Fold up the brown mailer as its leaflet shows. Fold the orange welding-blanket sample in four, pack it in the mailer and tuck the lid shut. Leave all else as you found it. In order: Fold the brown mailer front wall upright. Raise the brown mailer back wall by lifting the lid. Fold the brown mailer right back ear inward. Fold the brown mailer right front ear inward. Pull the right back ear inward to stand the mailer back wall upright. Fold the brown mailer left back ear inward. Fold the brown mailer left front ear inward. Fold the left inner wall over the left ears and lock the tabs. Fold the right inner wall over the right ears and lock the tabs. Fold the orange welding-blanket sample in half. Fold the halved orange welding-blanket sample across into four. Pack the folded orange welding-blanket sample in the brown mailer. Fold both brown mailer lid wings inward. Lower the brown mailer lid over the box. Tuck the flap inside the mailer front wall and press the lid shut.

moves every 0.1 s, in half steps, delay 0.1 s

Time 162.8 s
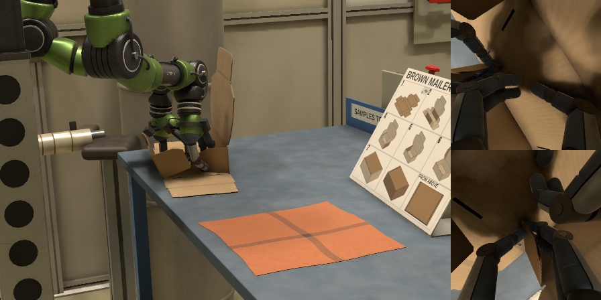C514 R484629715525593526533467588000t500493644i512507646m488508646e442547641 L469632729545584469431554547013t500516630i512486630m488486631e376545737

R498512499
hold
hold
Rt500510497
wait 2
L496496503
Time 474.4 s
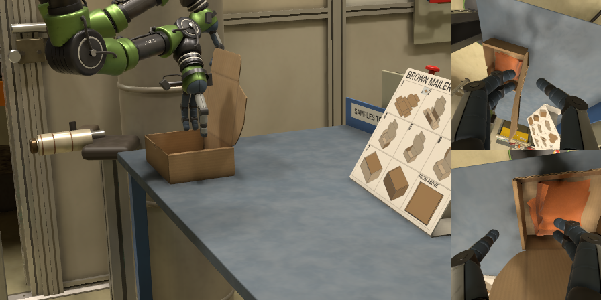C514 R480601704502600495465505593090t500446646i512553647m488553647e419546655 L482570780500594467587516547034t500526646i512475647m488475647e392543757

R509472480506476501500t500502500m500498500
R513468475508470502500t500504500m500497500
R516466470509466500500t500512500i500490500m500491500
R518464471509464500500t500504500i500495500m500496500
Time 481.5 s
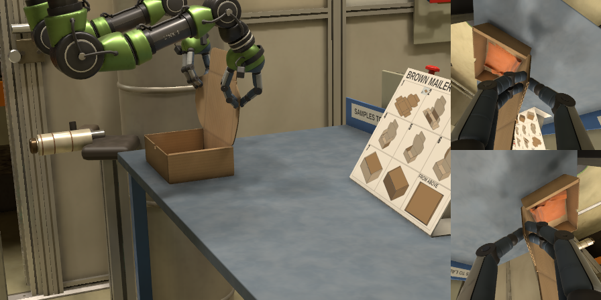C514 R506585699484593532402482503000t500493643i512506645m488510646e420547648 L479584773509593465573518566000t500507644i512494645m488490646e382546751

R485496503503524499500 L489496487498476499500
R485496503502524501500 L489498487498476499500
R484498505500524500500i500494498m500489496 L492498486500476500500
R484498505500526500500 L492498486500474500500
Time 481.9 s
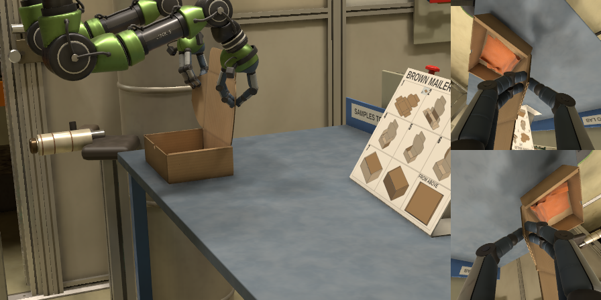C514 R504584699489593535403482517000t500493643i512506644m488510646e416547647 L477584772514593466563518576000t500508644i512494644m488491646e378546749

R483498506500526500500 L493498484500476500500
R484498505500526500500 L491498484500474500500
R484498507500524500500 L491498484500476500500
R484498507501524498500 L493498484501474498500
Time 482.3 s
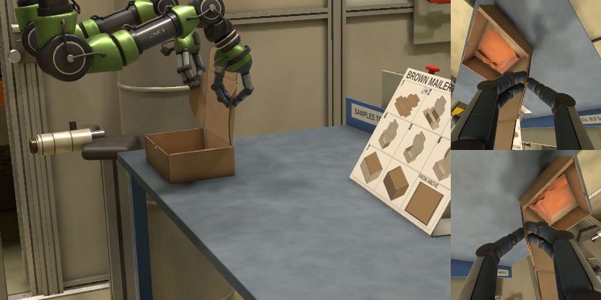C514 R502584699495593536407483532000t500493644i512506645m488509646e414547646 L476584770519593469550518585000t500507644i512494644m488491646e375547748

R484498507501524498500 L493498484501476498500
R483498506501526498500 L493498484501474498500
R484498505500526500500 L493498484498476499500
R485498506500522500500 L493498487498478499500
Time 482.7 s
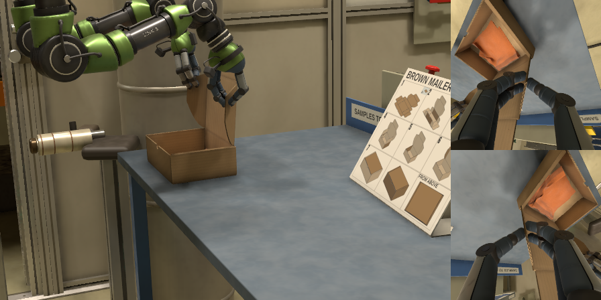C514 R500584700501593536413483546000t500493643i512507645m488509646e411547645 L475584768524593473537517591000t500507644i512493645m488492646e373547747

R490498506500516500500 L495498488500484500500
hold
L498500495
hold
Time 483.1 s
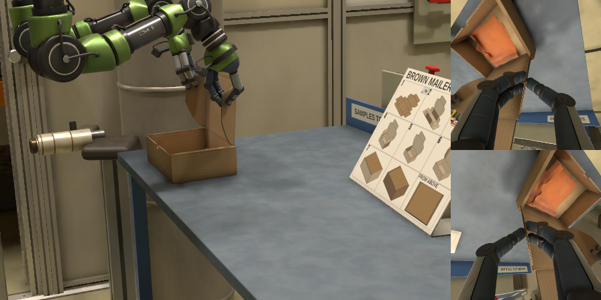C514 R499584701505594535418484555000t500493643i512507645m488509646e411547644 L474584767527593476527516595000t500507644i512493645m488492646e372547746

L499500497498500499500
Lt500490496
hold
hold
R495498502503504495500 L497500494500496496500
